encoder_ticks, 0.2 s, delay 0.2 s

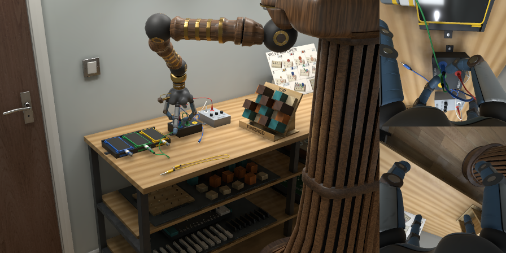R joints 101 82 -89 134 85 -96 -57, 411 -496 283, 0 0 -100, 0 100 0, 195, tips 0 -110 179, 109 0 179, 0 109 179, -109 0 179. L joints 62 95 -126 103 86 -49 -81, 625 429 76, 8 -5 -100, 52 86 0, 25, tips 0 22 163, 143 0 160, 0 -22 163, -141 0 162. Torso joints 412. Base. Camera -1331 1166 938, 85 -34 -39, -38 -93 -1
3192,2983,1031,3569,3011,958,1398,195,0,-110,179,109,0,179,0,109,179,-109,0,179,2759,3128,616,3214,3028,1495,1124,25,0,22,163,143,0,160,0,-22,163,-141,0,162,412,0,0,2048

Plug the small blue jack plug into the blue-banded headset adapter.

3191,2986,1036,3569,3017,957,1399,195,0,-110,179,109,0,179,0,109,179,-109,0,179,2776,3183,648,3253,3075,1475,1116,25,0,22,163,147,0,156,1,-22,163,-144,0,159,408,0,0,2048
